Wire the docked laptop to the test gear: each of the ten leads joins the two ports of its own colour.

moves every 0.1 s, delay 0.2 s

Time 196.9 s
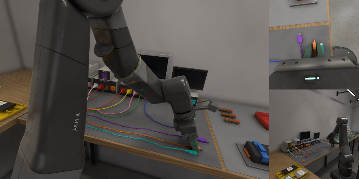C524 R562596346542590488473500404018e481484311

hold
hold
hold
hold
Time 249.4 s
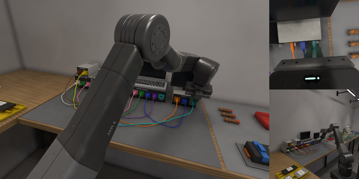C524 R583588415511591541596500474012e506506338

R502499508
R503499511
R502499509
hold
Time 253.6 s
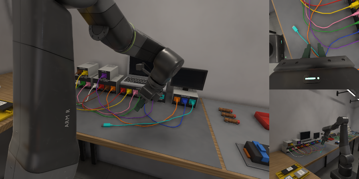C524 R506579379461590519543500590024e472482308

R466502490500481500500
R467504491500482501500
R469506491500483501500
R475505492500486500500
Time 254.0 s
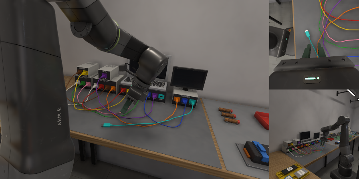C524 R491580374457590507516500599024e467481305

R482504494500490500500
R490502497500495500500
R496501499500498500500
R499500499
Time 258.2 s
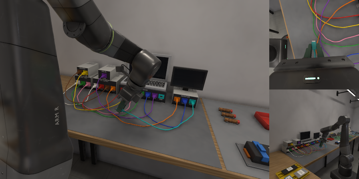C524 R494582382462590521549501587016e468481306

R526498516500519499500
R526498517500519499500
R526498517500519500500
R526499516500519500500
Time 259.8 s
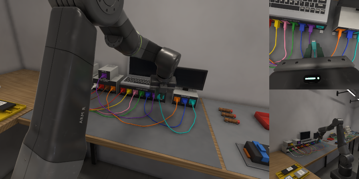C524 R539581413504590543599500490016e481489326

R504514517500508499500
R504505515500504500500
R502501508
R500499502
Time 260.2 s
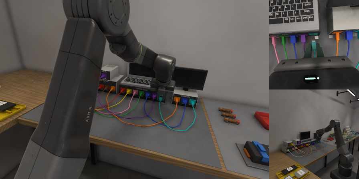C524 R542588422511590542596500474016e483493334

hold
R500499499
hold
hold
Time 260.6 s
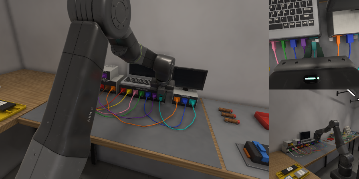C524 R543588423511590542596500473016e483494334

hold
R499499498
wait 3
R501499504
R502499508
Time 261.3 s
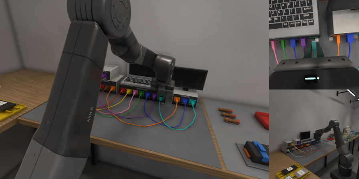C524 R543588423511590542596500473016e483494334

R503499509
R502500507
R502500506
hold
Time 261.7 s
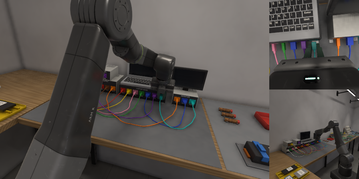C524 R543588426511591541596500473016e484495336

hold
R502500507
R503500510
R503500511
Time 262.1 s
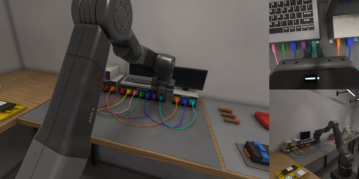C524 R543588426511591541596500473016e484496337

R503500510
R503500511
hold
hold
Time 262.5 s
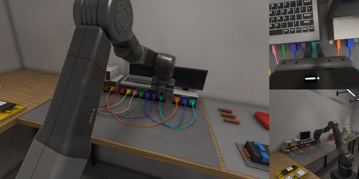C524 R544588427511591540596501473016e485496338

R502500505
R500500501
R500500500504500498500
R500500500504500498500
R500500501504500499500
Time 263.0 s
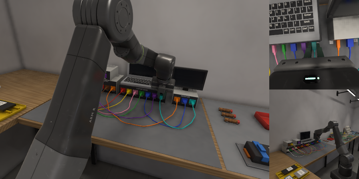C524 R544588427511591541596500473016e484496337

R500500501504500499500
R500500502504500499500
R501500503504500499500
R502500507
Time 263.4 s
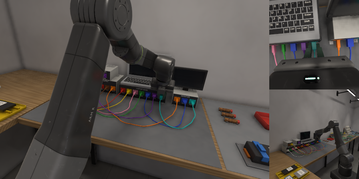C524 R544588427513588545596500473016e484495336

R503500510
R503500511
hold
hold
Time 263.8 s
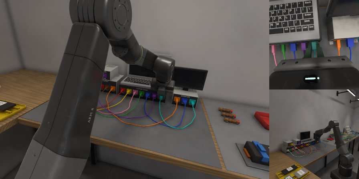C524 R544588427513588546596500473016e484495336

R502500505
R501500501
R500500500504500498500
R500500501504500499500
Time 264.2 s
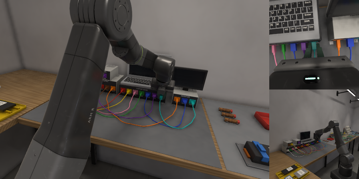C524 R544588427513587547596500473016e484494335

R500500503504500499500
R501500505504500499500
R502500508
R503500511
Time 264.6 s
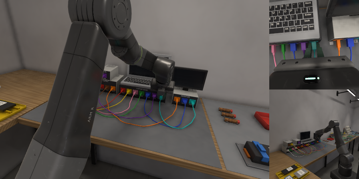C524 R544588427514586550596500473016e484494335

R504501511
R504501511
hold
hold
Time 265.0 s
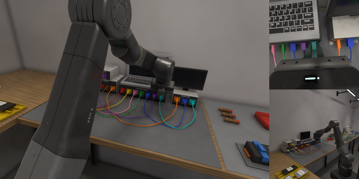C524 R544588427514586549596500473016e484495335

R503501508
R502501505
R501501502
R500501500
R500501499
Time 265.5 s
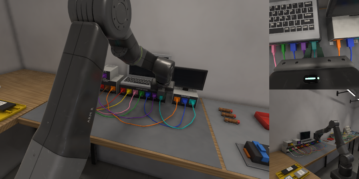C524 R544588427514585550596500473016e484494334

hold
hold
R500500500500500500500
R500500501499500500500
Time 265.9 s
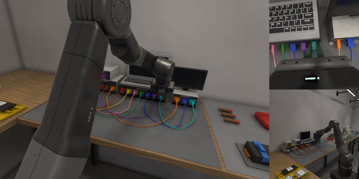C524 R544588427514585551596500473016e483494334

R500500501498500501500
R501500502498500501500
R501500504498500500500
R502500507498500500500
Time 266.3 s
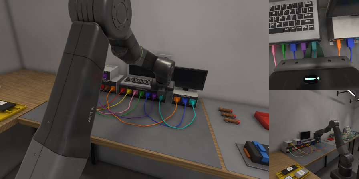C524 R544588427513587548596501474016e484494335

R503500510
R504500513
R505501514
hold
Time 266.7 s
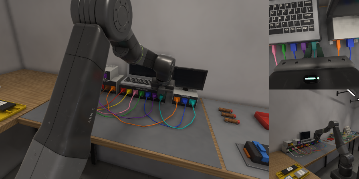C524 R544588427512589544596500473016e484495336

hold
R503501509
R502501505
R500501501
R499501499
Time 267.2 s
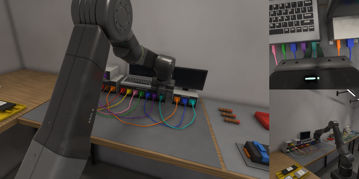C524 R544588427512589544596500473016e484495336

R499500499
R499500499
hold
hold
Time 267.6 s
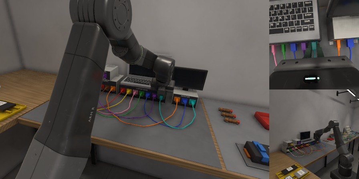C524 R544588427513587547596500474016e484494335

R499500499500500500510
R499500499500500500508
hold
hold
R499494496499500500500
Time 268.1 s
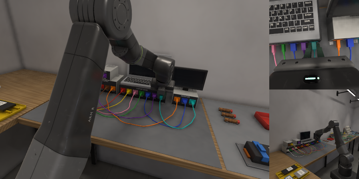C524 R543588427513587547596500474025e484494335

R498486491497500501500
R494479482497500501500
R488476470497500501500
R477476472498500501500
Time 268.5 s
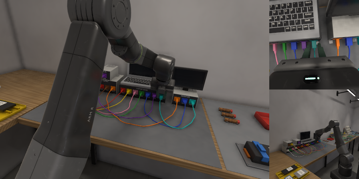C524 R543585424512589544596500474024e482492331

R463477487
R453479501
R450479508
R451480510
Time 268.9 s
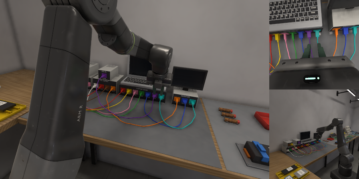C524 R531575415511590543596500473024e473485320

R451480510
R450480511
R450480511
R450482512
